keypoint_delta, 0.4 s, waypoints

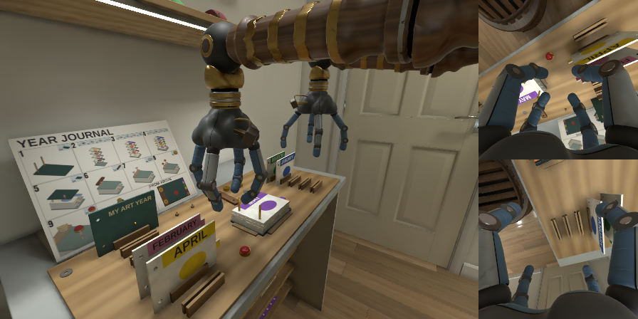R 257 181 751, 0 100 0, 19 0 98, 177, tips 0 -98 179, 98 0 179, 0 98 179, -98 0 179. L -26 210 431, 1 100 0, -36 0 -93, 67, tips 0 48 179, 40 0 179, 0 -39 179, -43 0 179. Base. Camera 1168, 0 30 95, 100 1 0

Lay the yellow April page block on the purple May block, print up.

R500500500499500496501500505t500500500i501500500m500501500r500500500 L471510437529499517467500482t500487500i489500499m500509499r512500499 B500500500
